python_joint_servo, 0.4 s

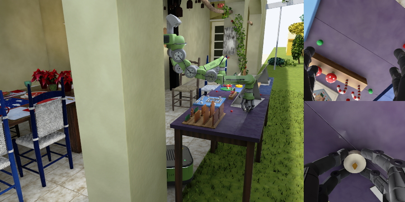R joints 13 35 30 25 145 110 26, 634 -325 824, 0 0 -100, -26 97 0, 19, tips 19 -17 146, 18 18 146, -18 17 146, -18 -14 146. L joints 4 18 49 46 119 149 25, 595 235 928, 0 0 -100, 0 100 0, 126, tips 18 74 147, 18 -74 147, -18 -74 147, -18 74 147. Torso joints 698. Base. Camera -210 -2131 1447, 2 96 -27, 100 -3 -4
right.servo_j([0.231, 0.615, 0.522, 0.436, 2.525, 1.913, 0.461])
right.gripper.move(0.019)
right.move_thumb(0.019, -0.017, 0.146)
right.move_index(0.018, 0.018, 0.146)
right.move_middle(-0.018, 0.017, 0.146)
right.move_ring(-0.018, -0.014, 0.146)
left.servo_j([0.067, 0.316, 0.859, 0.800, 2.081, 2.595, 0.444])
left.gripper.move(0.126)
left.move_thumb(0.018, 0.074, 0.147)
left.move_index(0.018, -0.074, 0.147)
left.move_middle(-0.018, -0.074, 0.147)
left.move_ring(-0.018, 0.074, 0.147)
torso.move(0.698)
base.move(0.000, 0.000, 0.000)

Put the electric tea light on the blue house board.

right.servo_j([0.214, 0.514, 0.796, 0.450, 2.370, 2.191, 0.317])
right.gripper.move(0.004)
right.move_thumb(0.019, -0.011, 0.144)
right.move_index(0.018, 0.007, 0.142)
right.move_middle(-0.018, 0.008, 0.143)
right.move_ring(-0.018, -0.004, 0.142)
